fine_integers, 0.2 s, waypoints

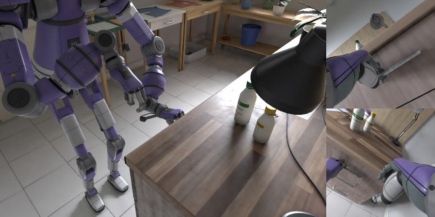R 407 3 236, 0 0 -100, 100 0 0, 43, tips 15 18 124, 23 75 126, 6 76 125, -10 40 66. L 510 172 54, 82 0 -58, -58 0 -82, 0, tips 15 -42 123, 24 -48 124, 5 -47 122, -10 -43 56. Base. Camera 908 -379 675, -56 58 -59, 72 69 0
40688,273,23575,22208,22198,8,4257,1510,1779,12425,2342,7516,12558,642,7556,12501,-979,3995,6583,50967,17192,5366,-16474,16435,-8577,0,1544,-4187,12303,2425,-4804,12404,492,-4660,12183,-987,-4332,5555,0,0,0

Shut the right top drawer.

40641,250,23574,22208,22197,11,4271,1526,1792,12430,2338,7513,12559,615,7560,12510,-983,4069,6537,51247,17185,5560,-16495,16467,-8549,0,1879,-6621,11156,1984,-3791,11916,498,-4191,11903,-984,-4287,5594,8,-3,0
